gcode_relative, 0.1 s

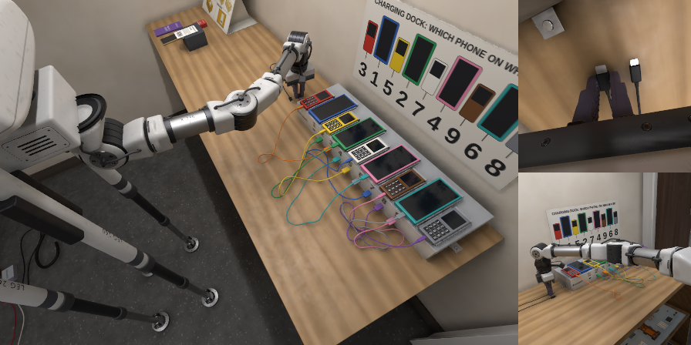R 902 164 14, 1 1 -100, -99 15 -1, 15. Base. Camera 458 -583 737, 15 55 -82, 89 -44 -13

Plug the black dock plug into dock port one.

G91 G1 X-7.1 Y-1.2 Z14.1 A0.0 B0.0 C1.5 S0.0
